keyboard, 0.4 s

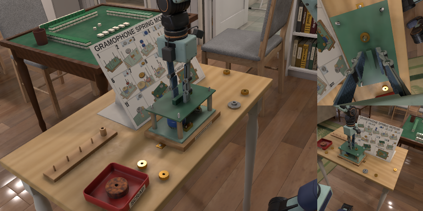R 20 490 845, 1 100 1, 79 0 -61, 30. Camera 611, -5 53 85, 100 10 0

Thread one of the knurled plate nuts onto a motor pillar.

> a1 r33 s6
